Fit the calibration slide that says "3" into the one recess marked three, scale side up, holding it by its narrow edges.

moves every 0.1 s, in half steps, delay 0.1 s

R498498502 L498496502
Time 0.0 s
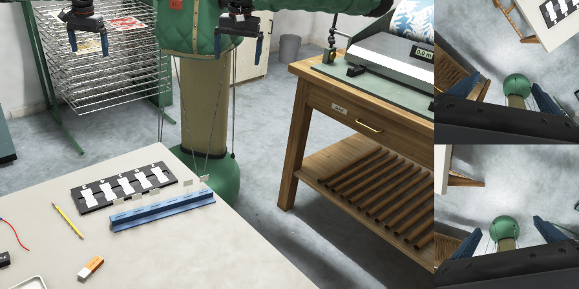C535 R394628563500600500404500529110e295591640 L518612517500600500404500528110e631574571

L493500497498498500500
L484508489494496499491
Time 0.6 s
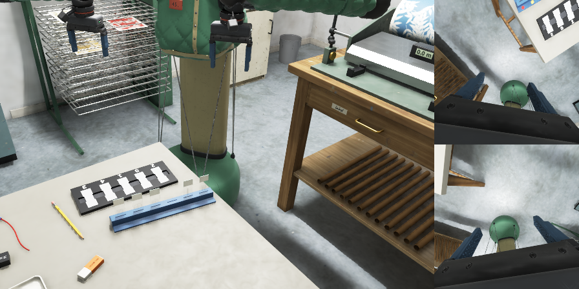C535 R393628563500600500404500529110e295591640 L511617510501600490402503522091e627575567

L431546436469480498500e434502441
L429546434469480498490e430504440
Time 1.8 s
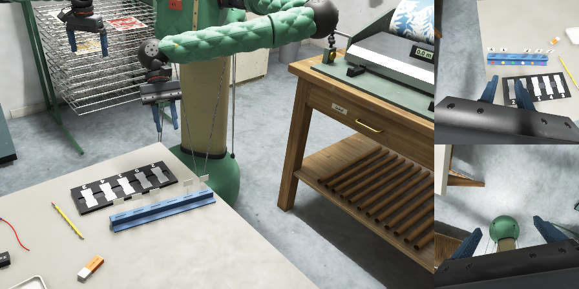C535 R393628563500600500404500529110e295591640 L470646470522576440404508474036e579582537

L454550427471484497500e396542469
L464548429475484499500e406546475
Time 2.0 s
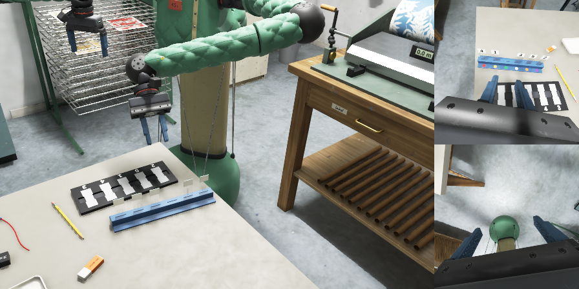C535 R393628563500600500404500529110e295591640 L463653461528568432406505466036e569585533

L479548433479488498500e419546481
L492546434484490499500e432540486
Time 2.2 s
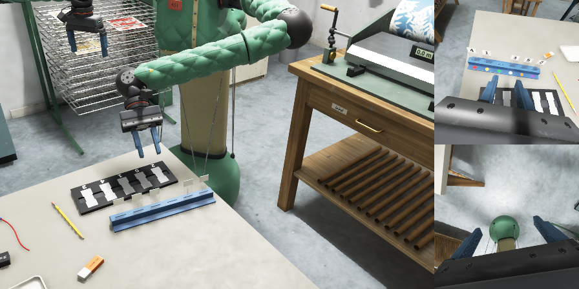C535 R393628563500600500404500529110e295591640 L460657455531564430408503461036e560588531

L505544440490494500500
L514540446494496499500
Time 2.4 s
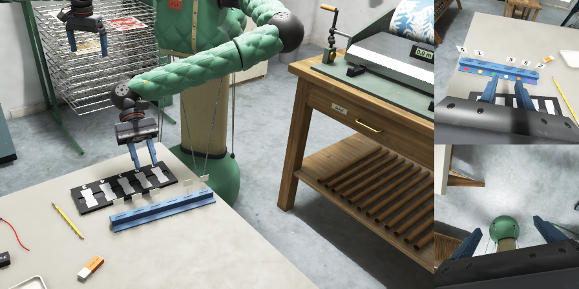C535 R393628563500600500404500529110e295591640 L458664447535559427410500457036e554591530

L519526460
L516518475
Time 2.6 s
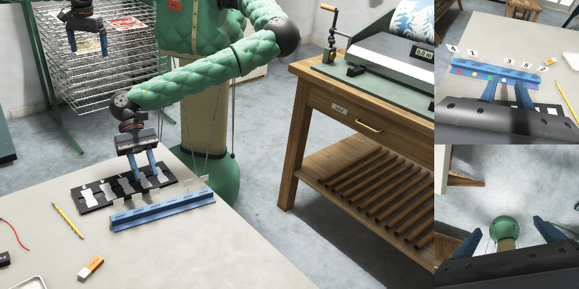C535 R393628563500600500404500529110e295591640 L459668441536557426410501456036e551595530

L510508488
L506500497
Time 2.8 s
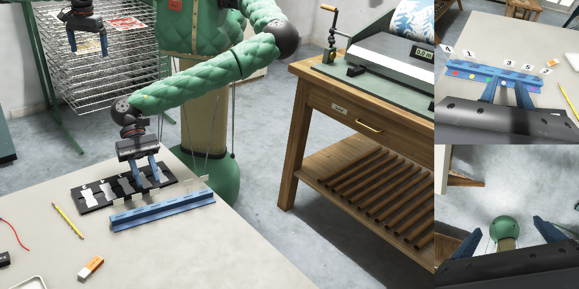C535 R393628563500600500404500529110e295591640 L460669440536557426410500456036e551596529

hold
hold
hold
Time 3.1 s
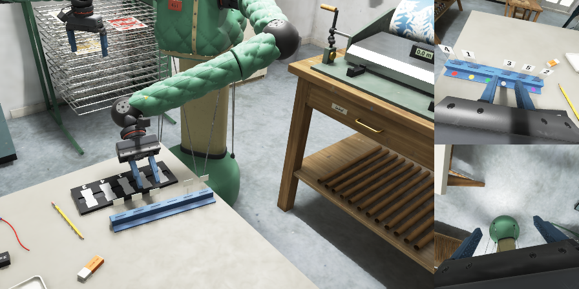C535 R393628563500600500404500529110e295591640 L461670439536557426410500456036e551597530

hold
L504496501
L507494503
hold
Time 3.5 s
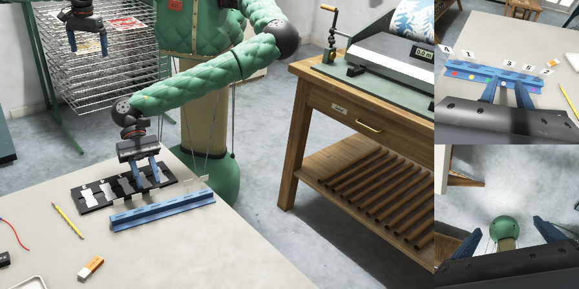C535 R393628563500600500404500529110e295591640 L461670439536557426410500456036e551597530

hold
hold
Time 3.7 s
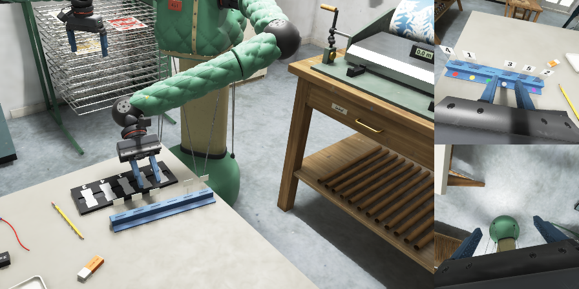C535 R393628563500600500404500529110e295591640 L461669439536557426410500456036e552596530

L510510486500500502500
L515522473502500502500
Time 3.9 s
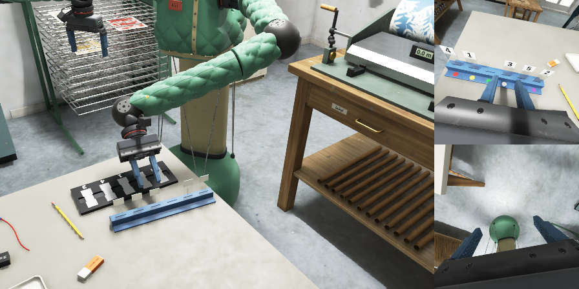C535 R393628563500600500404500529110e295591640 L461669439536557426410500456036e551596530

L520528466502500502500
L517522470e477518498
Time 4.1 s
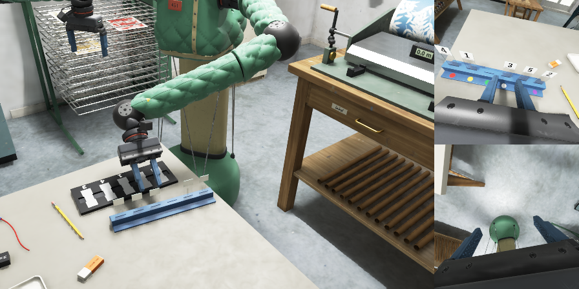C535 R393628563500600500404500529110e295591640 L462671437536558426410500456036e551598530

L514516479
R503496504 L510510486
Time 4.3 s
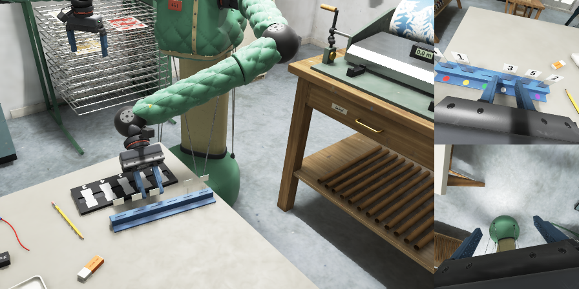C535 R393628563500600500404500529110e295591640 L464675433536558427410500456036e551599530

L505506495
L504498497
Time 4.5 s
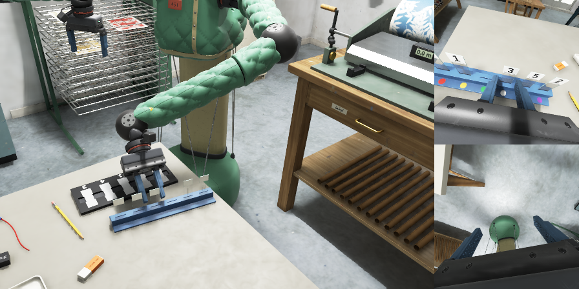C535 R393628563500600500404500529110e295591640 L465676431536558427410500456036e550600530

hold
L502498502500500502494
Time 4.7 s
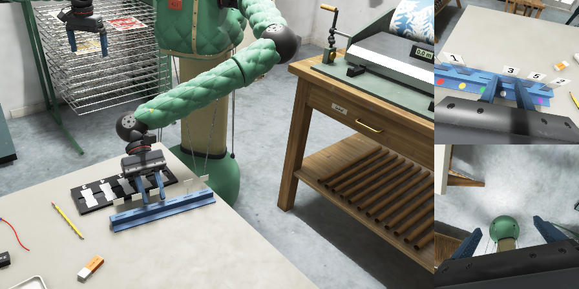C535 R393628563500600500404500529110e295591640 L465676430535558427410500456036e550600530

hold
hold
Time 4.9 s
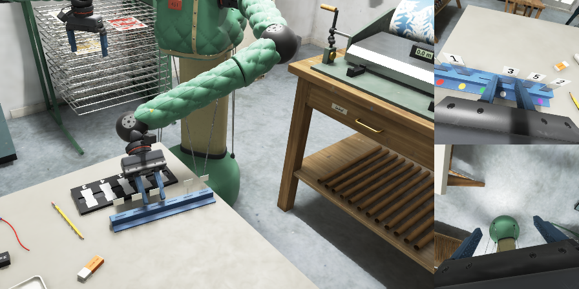C535 R393628563500600500404500529110e295591640 L465676430535559427410500456036e550600530

L502496502500500500494
hold
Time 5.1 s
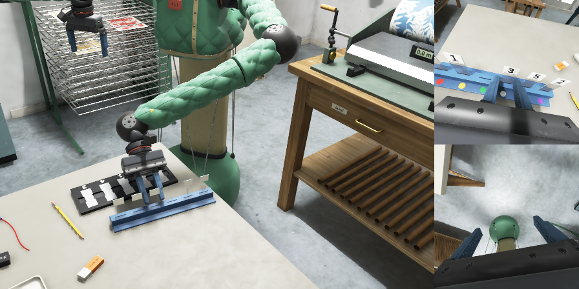C535 R393628563500600500404500529110e295591640 L465677430535559427410499456030e550600530

L502496502500500500494
hold
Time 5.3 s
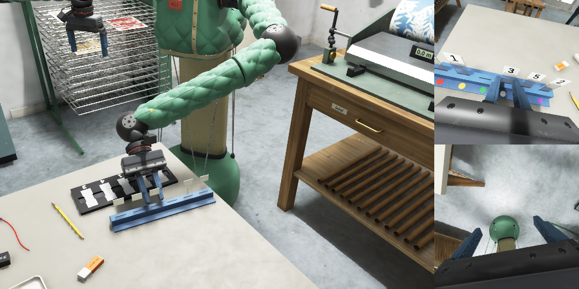C535 R393628563500600500404500529110e295591640 L465677430535559427410500456026e550600530

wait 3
L502486502
L502476502
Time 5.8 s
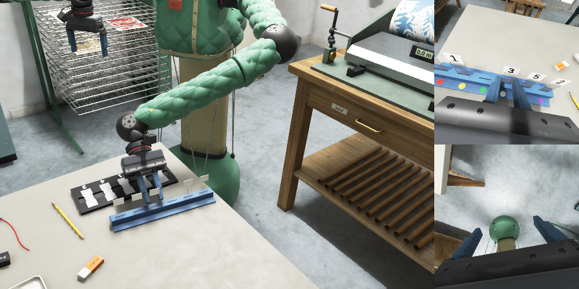C535 R393628563500600500404500529110e295591640 L465676430535559427410500456025e550600530

L502464502
L503456504500502498500
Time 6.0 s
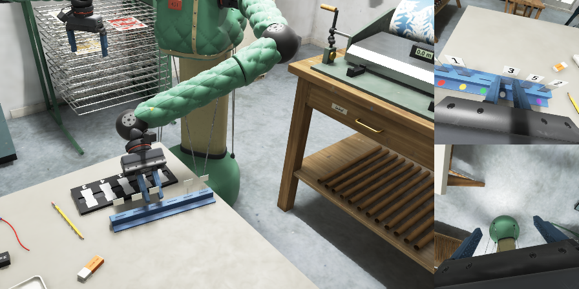C535 R393628563500600500404500529110e295591640 L465674430535559427410500456025e551599530

L498452502505508493500e489482498
L490452502508516486500e483474497
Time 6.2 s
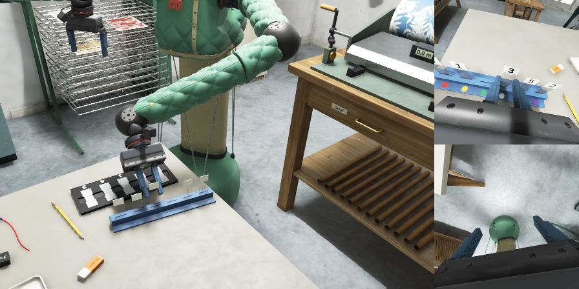C535 R393628563500600500404500529110e295591640 L465672430535559427410500456025e552597530

L484464503511522482500e477476494
L480482504514526477500
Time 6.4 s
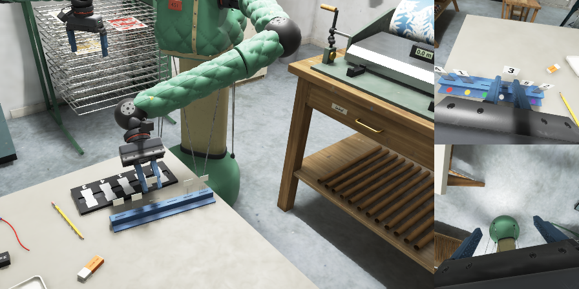C535 R393628564500600500404500529110e295591640 L464666430534559427408505462025e552594530

L480496504514528477500
L480498504514528477500
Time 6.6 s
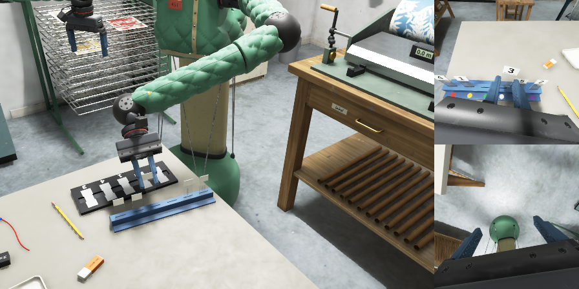C535 R393628564500600500404500529110e295591640 L462664431532560426406514470025e551591529

L482498503514528477500
L480496504514530475500
